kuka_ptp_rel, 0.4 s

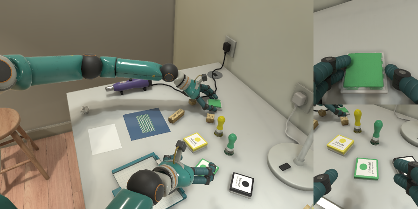R joints 104 35 -72 80 65 -29 99, 656 153 104, 45 73 -52, 88 -45 13, 78, tips 0 -48 146, 12 46 146, -12 47 147. L joints 63 68 -27 56 -109 32 -98, 743 554 19, 80 6 -60, -1 -99 -12, 51, tips 0 35 145, 12 -28 146, -12 -38 147. Torso joints 352. Camera 611 -305 658, -10 79 -61, 99 12 -1

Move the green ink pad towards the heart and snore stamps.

R: PTP_REL {A1 0.01, A2 0.00, A3 0.00, A4 -0.03, A5 0.06, A6 0.01, A7 -0.06}
R: GRIP(77.7)
L: PTP_REL {A1 0.18, A2 -0.01, A3 -0.03, A4 -0.14, A5 0.09, A6 0.10, A7 -0.13}
L: GRIP(58.3)
L: SET_thumb({thumb_x 0.0, thumb_y 12.2, thumb_z 1.4})
L: SET_index({index_x 0.0, index_y -3.7, index_z 0.0})
L: SET_middle({middle_x 0.0, middle_y -16.4, middle_z 1.4})
